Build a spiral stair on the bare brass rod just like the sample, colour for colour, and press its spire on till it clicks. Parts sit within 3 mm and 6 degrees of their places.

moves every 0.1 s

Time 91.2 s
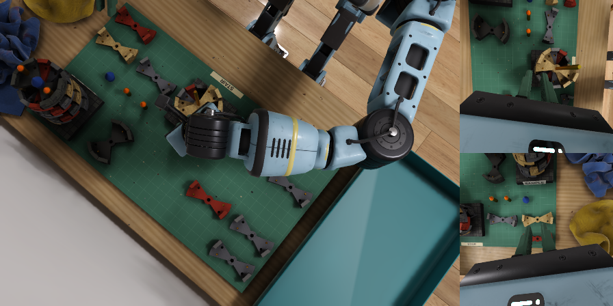C580 R428734375480590462412500547018e420696470 L475735309473590533575499566018e565697292

L513495479500481500500
L513498479500481500500
L513503479500481500500
L513506479500481500500
L513509479500481500500
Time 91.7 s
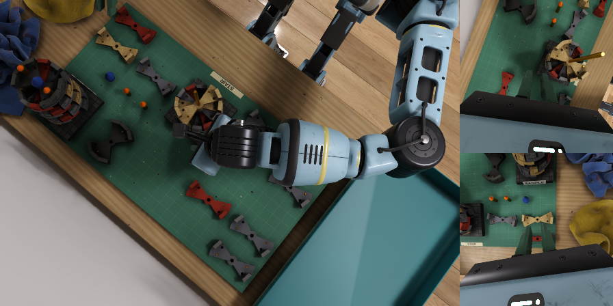C580 R428734375480590462412500547018e420696470 L482736297463590521547499588018e578696287

L513511479500481500500e521497495
Re500501499 L513512479500481500500e520498497
L514511479500481500500
L514511479500481500500
L514512479500481500500
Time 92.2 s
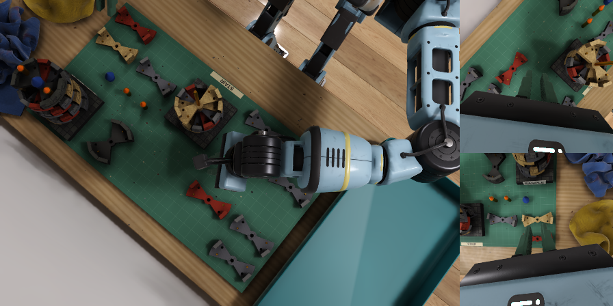C580 R428734375480590462412500547018e420697470 L490742286458590506512499599018e589696286

L513512479500482500500
L514512478500481500500
L514512479500481500500
L515512479500481500500
L515512478500481500500
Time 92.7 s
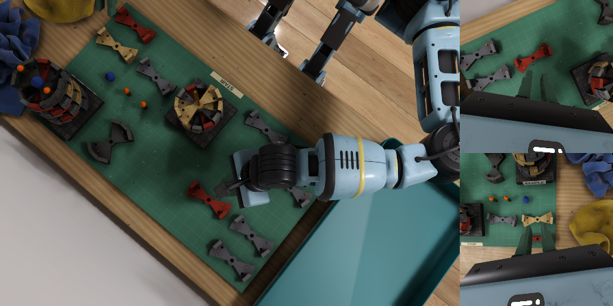C580 R428734375480590462412500547018e420697470 L496748276458590492480499598018e596698285

L515512479500481499500
L515512479500481499500
L514511480500482500500
L514511480500482500500e505501500
L512509484500485500500e503500500
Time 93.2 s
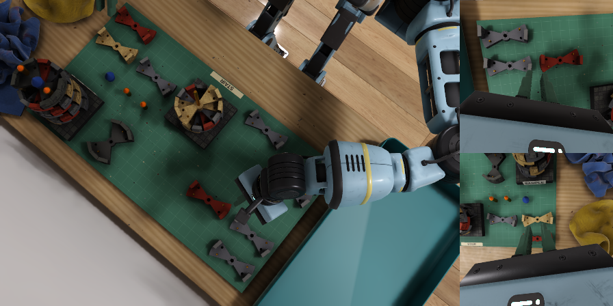C580 R428734375480590462412500547018e420697470 L505755263465591477445499583018e601700285

L508506489500490500500e502500500
L504503494499495500500e500500500
L501500498
hold
hold
hold
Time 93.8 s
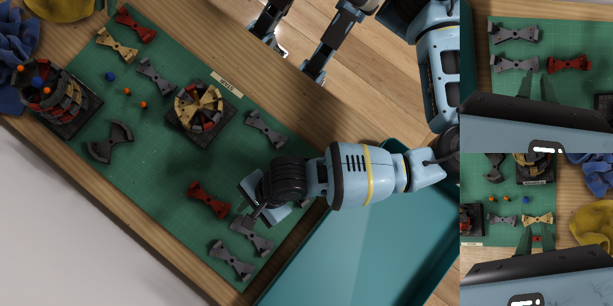C580 R428734375480590462412500547018e420696470 L507756261466590474439500579018e601700285

L498506499
L496512498
L494516497
L494518496
L495516496500501500500
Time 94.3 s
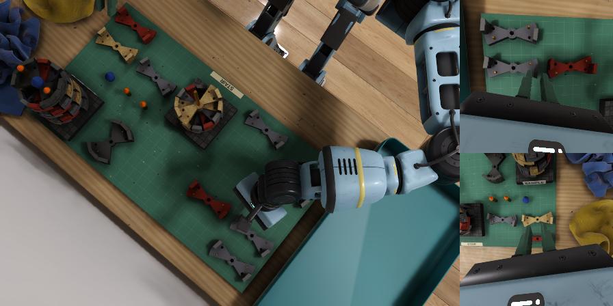C580 R428734375480590462412500547018e420696470 L504762260466591474439500580018e599702285

L496512498
L498506498500500500500
hold
hold
L500500501500500500482
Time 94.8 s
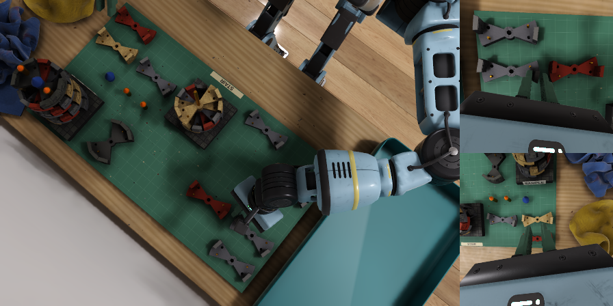C580 R428734375480590462412500547018e420696470 L503765259466591475440500580018e597704284

hold
L500500500
hold
hold
hold
L500491501
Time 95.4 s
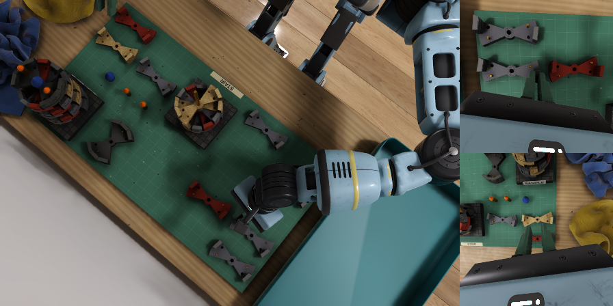C580 R428734375480590462412500547018e420696470 L503765259466591475440500580007e597704284

L499481504500502500500
L497473515500508500500
L495470526500513500500e504485501
L494473532500516500500e502486501
L494477534500517500500e502489501
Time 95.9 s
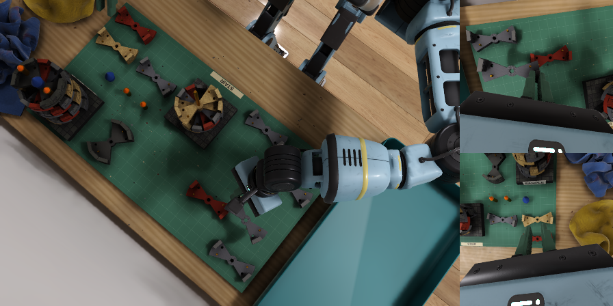C580 R428734375480590462412500547018e420696470 L501751271462591482457500590007e599698285

L494480535500518500500
L494479536500518500500
L494480536500518500500
L493480536500518500500
L494481536500518499500
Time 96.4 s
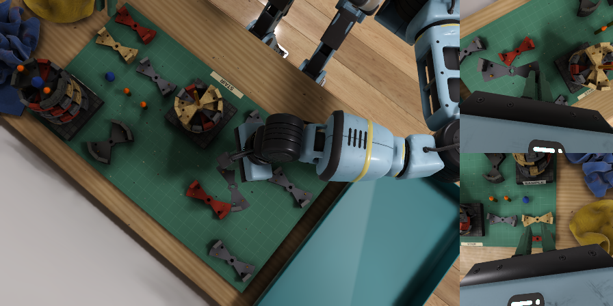C580 R428734375480590462412500547018e420696470 L498740290458591496490500599007e598694285

L494480536500518500500
L494480535501518500500
L495480535501518500500
L495480535500518500500e487488503
L495480536500518500500
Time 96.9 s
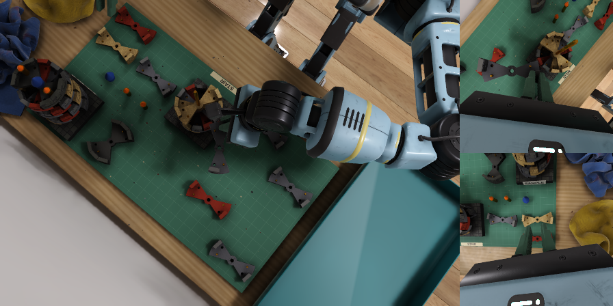C580 R428734375480590462412500547018e420696470 L495729310459591510524500597007e593690286

L495480536500517500500
L495480535500517500500
L495480535500518500500
L495481533500517500500
L496485526500513500500
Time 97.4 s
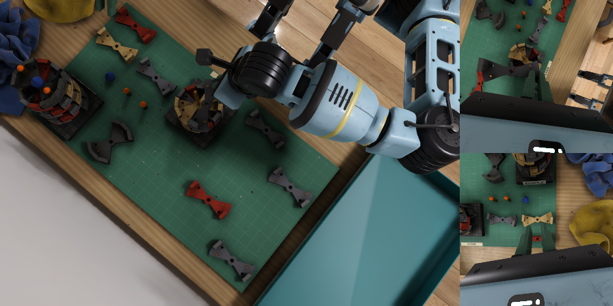C580 R428734375480590462412500547018e420696470 L493719328464591522553500585007e584685288

L498490518500509500500
L499495509501505500500
hold
L500500500
hold
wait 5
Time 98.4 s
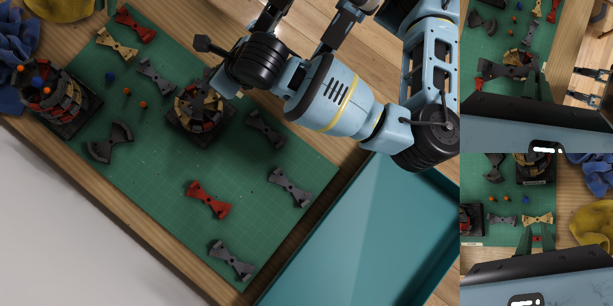C580 R428734375480590462412500547018e420696470 L492717331466590525558499581007e581684289

L493502504500500501500
L486504508
L488505507499499501500
L494506503
L499509501500500501500
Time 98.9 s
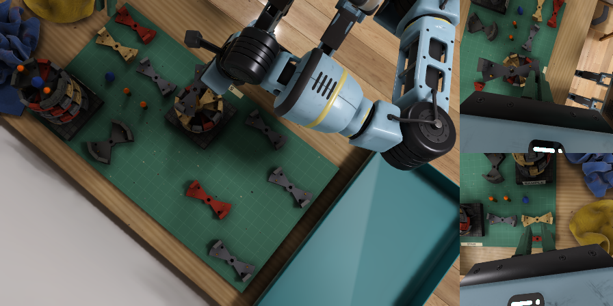C580 R428734375480590462412500547018e420696470 L488719334464590524558501582007e577685290

L500511500
L500507500
hold
hold
L500516500e501503499
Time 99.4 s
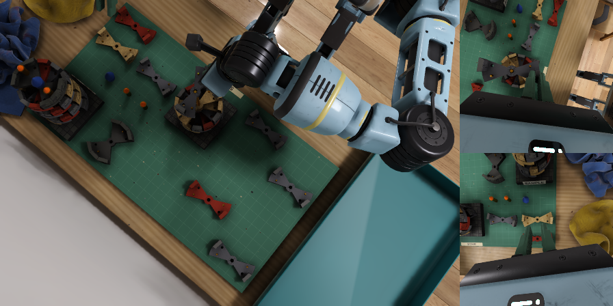C580 R428734375480590462412500547018e420696470 L488722334464590525558501582007e577686290

L500532500
L500538499
L501535500
L501528500
L500519500
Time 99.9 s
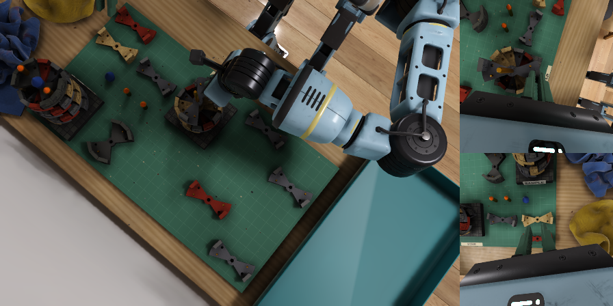C580 R428734375480590462412500547018e420696470 L488739334464590525558501581007e578694288

L500513500
L500510500
hold
hold
hold
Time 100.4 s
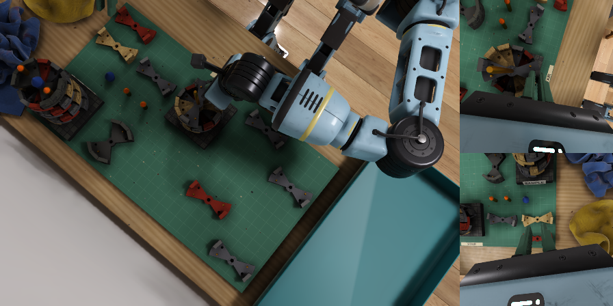C580 R428734375480590462412500547018e420696470 L488743334464590525558501582007e578696288

L500502500500500499511
hold
hold
hold
hold
hold
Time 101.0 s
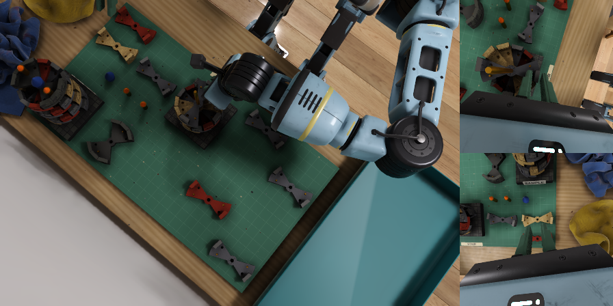C580 R428734375480590462412500547018e420696470 L488744334464590525558501582018e577696288

L502491498
L504482497500499500500
L510477493500493500500
L517479489500487500500e523483498
L521483486501484500500
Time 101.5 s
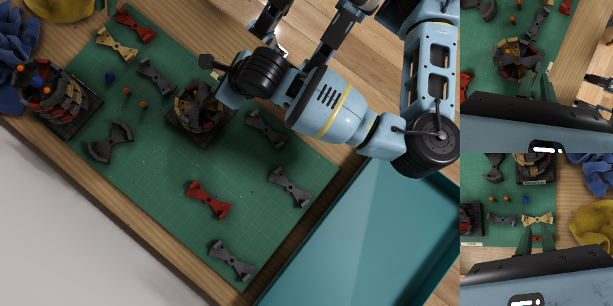C580 R428734375480590462412500547018e420696470 L493735330461590520547501588018e583691287

L521488486501483500500
L521494486500482500500
L520501486500482499500
L520508487500483499500
L520513487500483499500
